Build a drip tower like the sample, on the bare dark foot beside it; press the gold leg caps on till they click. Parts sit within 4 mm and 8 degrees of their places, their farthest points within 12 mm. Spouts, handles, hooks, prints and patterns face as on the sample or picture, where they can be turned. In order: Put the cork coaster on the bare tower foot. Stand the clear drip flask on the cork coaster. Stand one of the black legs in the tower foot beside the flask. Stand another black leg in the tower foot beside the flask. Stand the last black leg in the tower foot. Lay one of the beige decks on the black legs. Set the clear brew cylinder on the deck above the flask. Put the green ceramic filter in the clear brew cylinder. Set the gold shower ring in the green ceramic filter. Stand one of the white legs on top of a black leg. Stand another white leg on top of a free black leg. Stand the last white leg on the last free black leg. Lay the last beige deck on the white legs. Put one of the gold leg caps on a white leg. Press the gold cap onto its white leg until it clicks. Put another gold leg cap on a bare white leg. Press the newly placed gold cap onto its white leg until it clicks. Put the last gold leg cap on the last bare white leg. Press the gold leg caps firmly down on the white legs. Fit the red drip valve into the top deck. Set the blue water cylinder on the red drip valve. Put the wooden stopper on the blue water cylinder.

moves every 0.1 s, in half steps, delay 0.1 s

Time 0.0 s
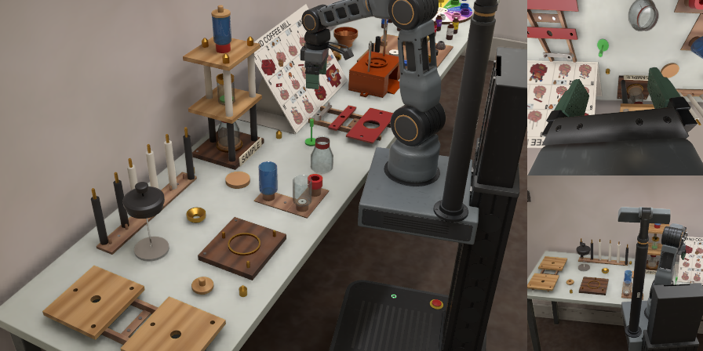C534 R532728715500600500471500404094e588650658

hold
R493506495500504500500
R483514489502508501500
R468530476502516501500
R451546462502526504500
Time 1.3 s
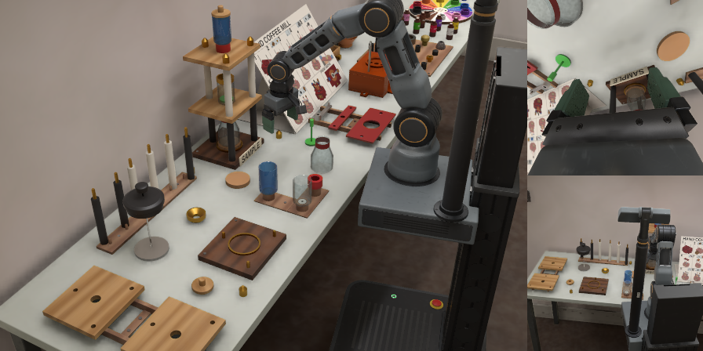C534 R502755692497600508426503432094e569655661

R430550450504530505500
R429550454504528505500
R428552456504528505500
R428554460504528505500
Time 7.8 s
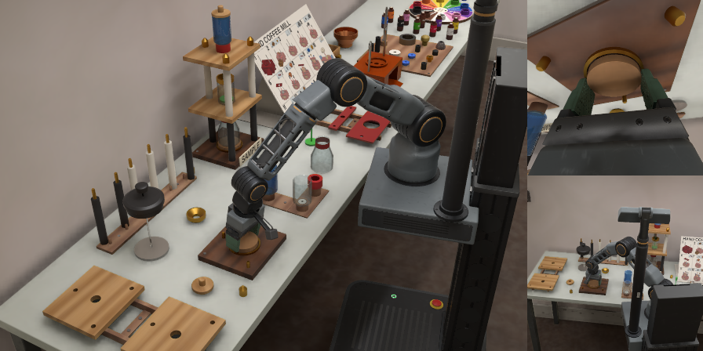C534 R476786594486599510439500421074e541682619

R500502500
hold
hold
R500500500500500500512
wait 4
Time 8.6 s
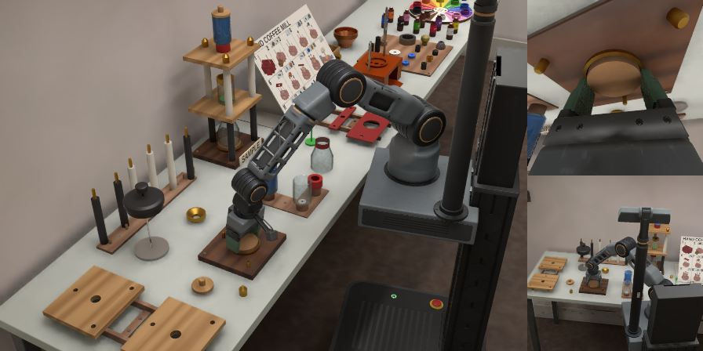C534 R476787594486599510439500421077e540683619

hold
R503490499
R504474498
R510458507
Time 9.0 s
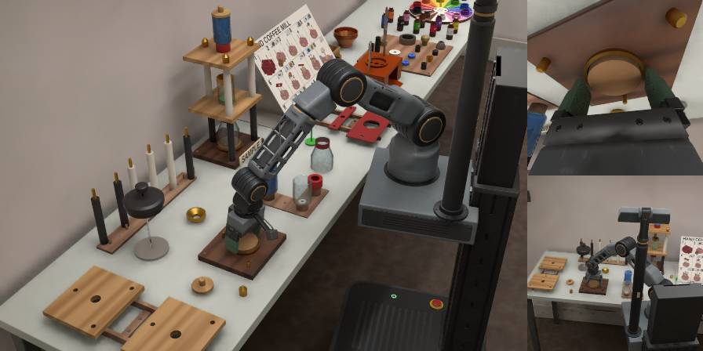C534 R476785594486599510439500421086e541682619

R519450522498504496500
R530448545496508495500
R540448566495510494500
R547450580496512492475
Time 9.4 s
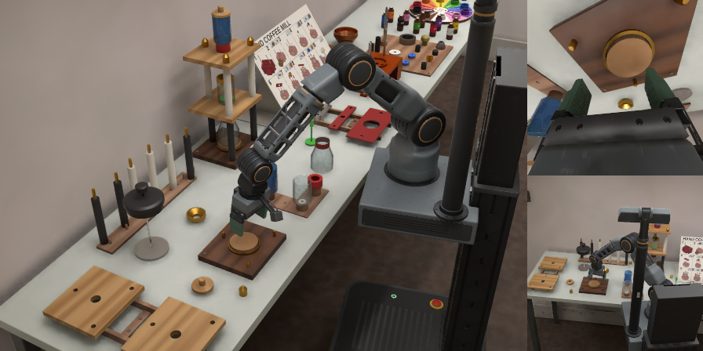C534 R481774601489599509436499423086e546674623

R550454587496510492500
R551460588494508491500
R554464590494508491500
R556470592495506494500
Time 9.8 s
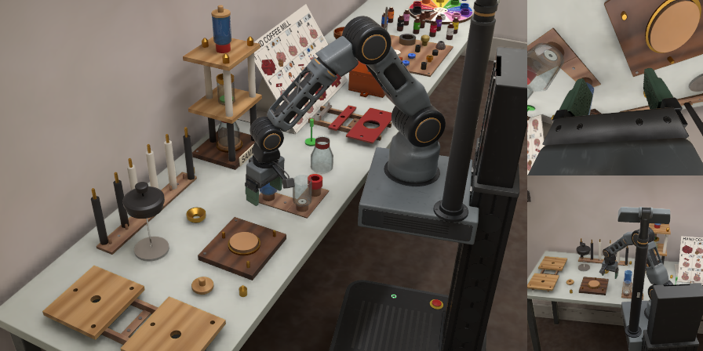C534 R492764620495600504431500428078e557662635

R556474592495502494500
R556478592496500492500
R558482593496498492500
R558486593494496491500
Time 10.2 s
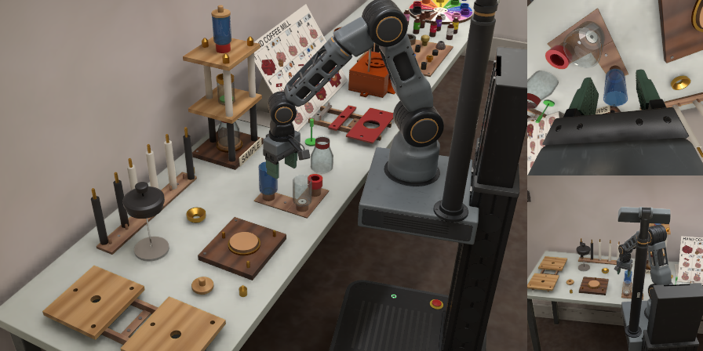C534 R505759640499600500429500429061e569655645

R557490594494492491500
R557496597496490492500
R558500595496488492500
R557502597496486492500
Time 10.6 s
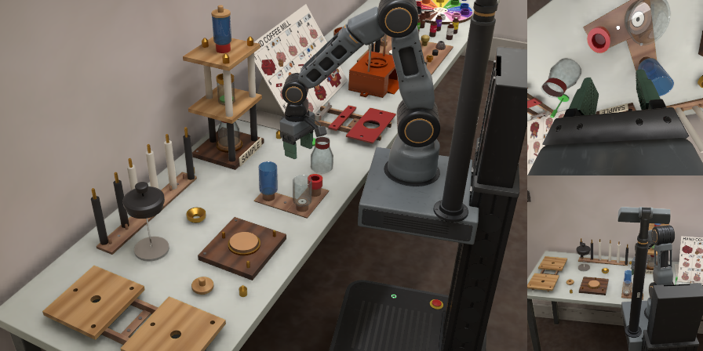C534 R518757661505600495434500425061e578651651

R556504599496484492500
R553510597496482492500
R552518594496482492500
R544522578497484493500
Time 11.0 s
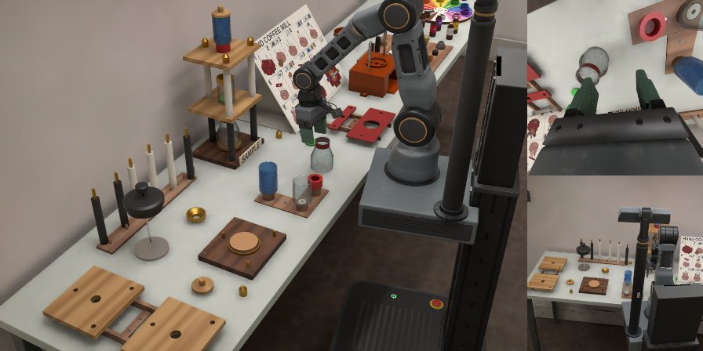C534 R529758679510599492442499419061e581651656

R528524551499488494500
R514520526501492496500
hold
R501502503
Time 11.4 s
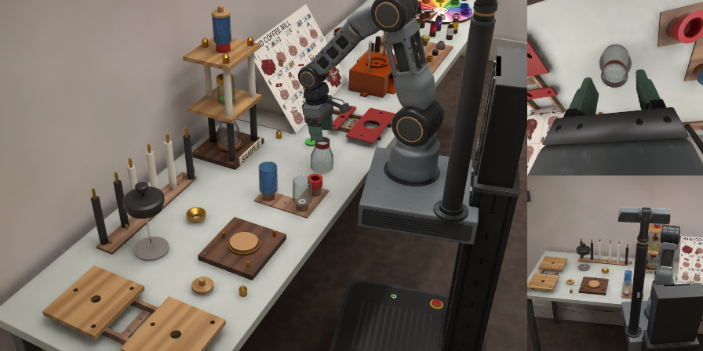C534 R536763691515599491450500413061e578653662

hold
hold
R503512499
R506524499
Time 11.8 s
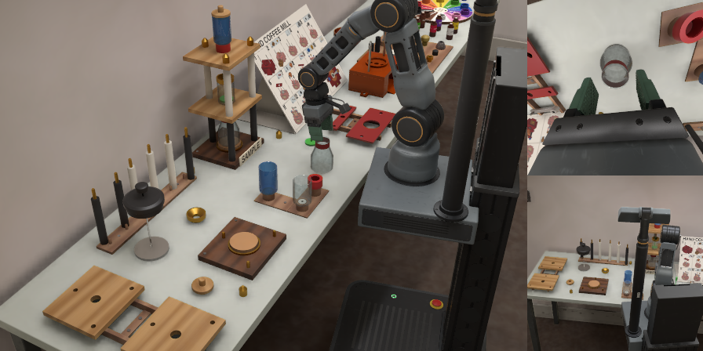C534 R536763691515599492450500413061e577653662

R506534499
R507536497
R505530496
R504520498
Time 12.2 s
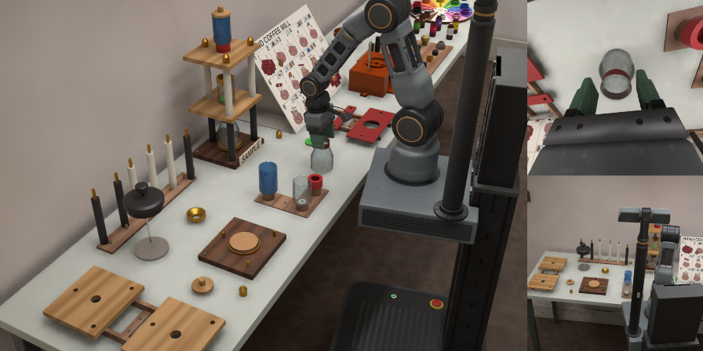C534 R538771690515598491450500413061e574654665

R500510500
R500502500
hold
R500500500500500500478
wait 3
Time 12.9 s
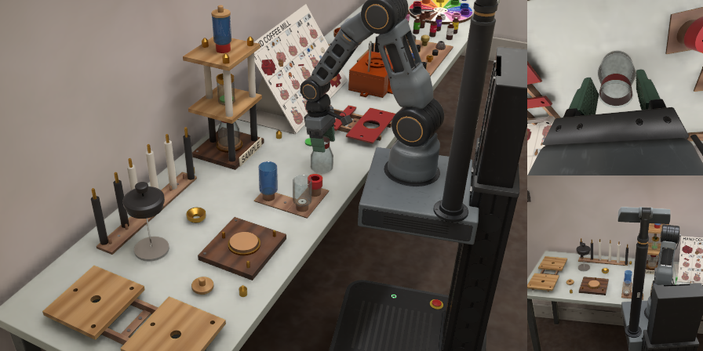C534 R538773690515599492450500413061e572655666

hold
hold
hold
hold
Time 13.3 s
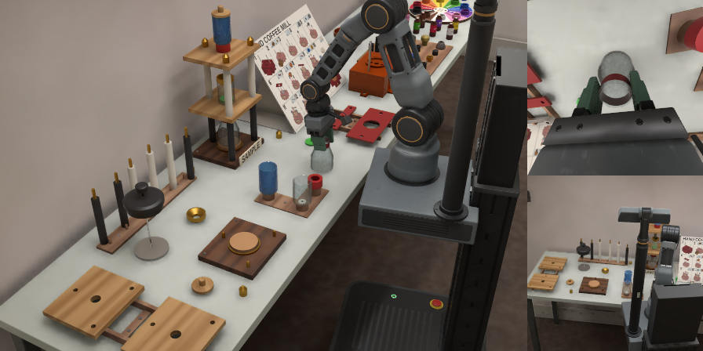C534 R538773690515599492450500413044e572655666

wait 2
R500484500
R496464495
R489444478
R480430458
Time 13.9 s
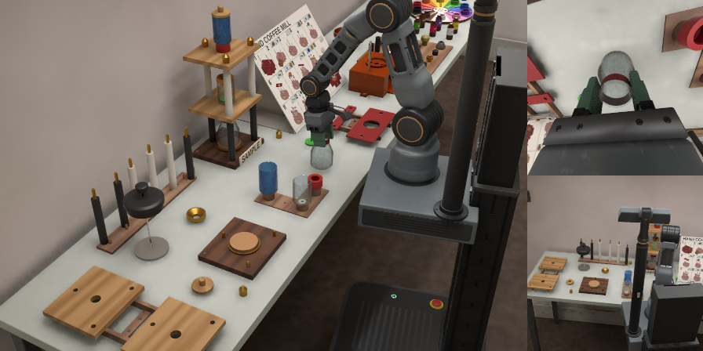C534 R537767689515599492450500413044e575654664

R472428442
R466432433
R461438425497502501500
R459442421497504501500
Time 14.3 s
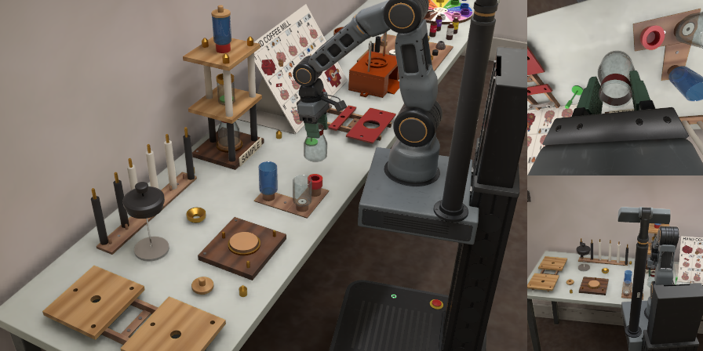C534 R530752676515599492450500413044e583650655

R459448419
R457456415500504500500
R456466412
R454472408
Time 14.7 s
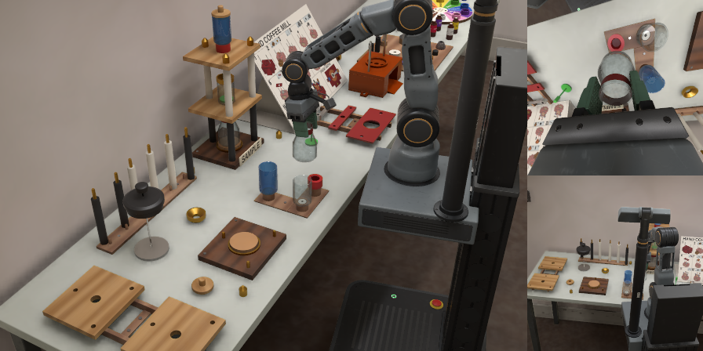C534 R521741658514599492448501415044e587650650

R451482408497502501500
R451494408
R448504409
R448514409
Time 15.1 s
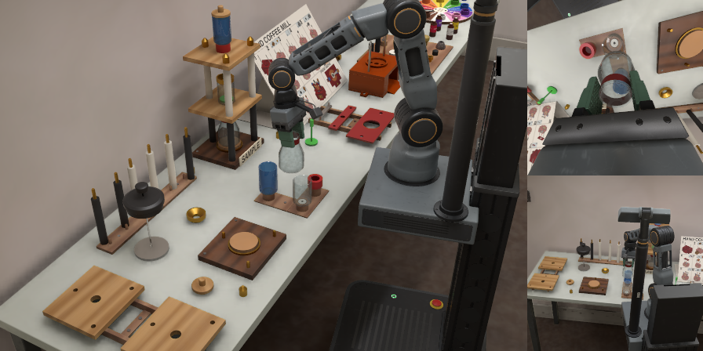C534 R510738638514599491447500415044e580651648

R447524411
R448532413
R447540418
R446546420500498500500
